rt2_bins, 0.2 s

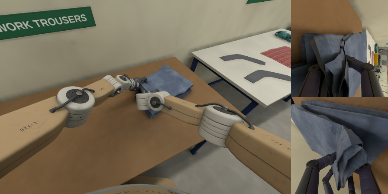R 575 -13 883, 73 -17 -66, -44 63 -64, 7, tips 0 -8 142, 0 15 147. L 673 44 881, 65 -48 -59, 35 -50 79, 6, tips 0 14 145, 0 -9 143. Base. Head 3 49. Camera 98 6 1415, 66 4 -75, 6 -100 0

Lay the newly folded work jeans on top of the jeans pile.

0 125 131 126 135 132 128 255 128 109 139 128 152 148 128 128 128 128 128 128 255 128 128 128 128 128 128 128 128 128 128 128
